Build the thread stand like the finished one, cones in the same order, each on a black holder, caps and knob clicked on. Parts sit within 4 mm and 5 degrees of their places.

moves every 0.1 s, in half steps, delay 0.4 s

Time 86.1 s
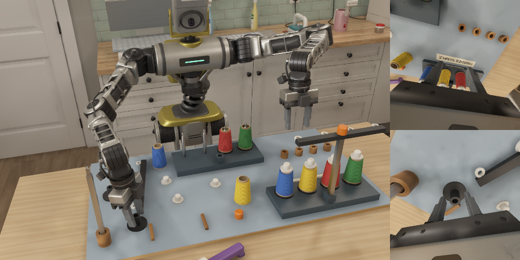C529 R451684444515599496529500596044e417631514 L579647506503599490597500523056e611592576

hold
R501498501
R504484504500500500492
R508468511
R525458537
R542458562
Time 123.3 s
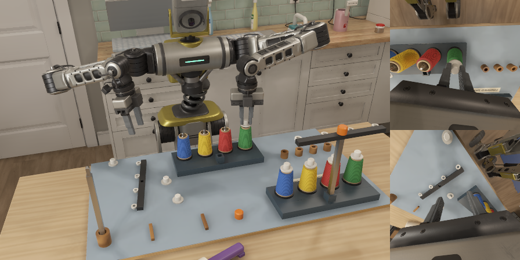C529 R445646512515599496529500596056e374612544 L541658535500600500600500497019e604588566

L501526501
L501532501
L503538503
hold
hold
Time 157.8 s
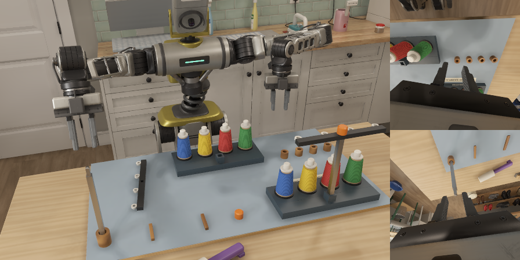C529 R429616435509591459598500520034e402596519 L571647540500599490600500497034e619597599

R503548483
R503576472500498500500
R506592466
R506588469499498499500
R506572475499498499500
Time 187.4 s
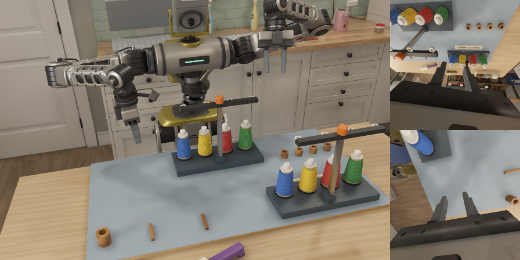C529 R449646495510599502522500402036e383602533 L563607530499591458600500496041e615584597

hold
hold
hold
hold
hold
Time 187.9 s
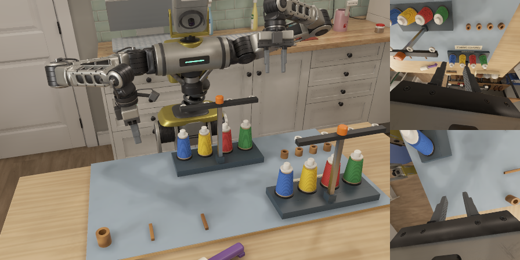C529 R449646496510599502522500402036e383602533 L563607530499591458600500496041e615584597

done
